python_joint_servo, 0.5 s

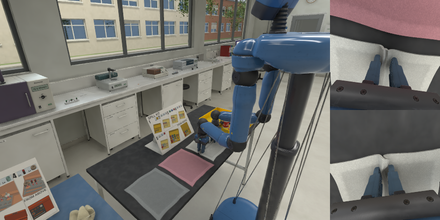R joints -25 -7 99 0 -92 -66, 360 -88 16, 0 0 -100, -100 0 0, 18. L joints -24 -7 99 0 -92 -66, 362 91 16, 0 0 -100, 100 0 0, 23. Torso joints 816. Base. Camera -231 1095 832, 63 -67 -39, -74 -68 -3
right.servo_j([-0.428, -0.130, 1.732, -0.001, -1.601, -1.146])
right.gripper.move(0.018)
left.servo_j([-0.413, -0.130, 1.732, 0.001, -1.598, -1.159])
left.gripper.move(0.023)
torso.move(0.816)
base.move(0.000, 0.000, 0.000)

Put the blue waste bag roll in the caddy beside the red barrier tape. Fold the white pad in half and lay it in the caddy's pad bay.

right.servo_j([-0.429, -0.129, 1.724, -0.002, -1.593, -1.145])
right.gripper.move(0.014)
left.servo_j([-0.413, -0.128, 1.721, 0.001, -1.592, -1.150])
left.gripper.move(0.016)
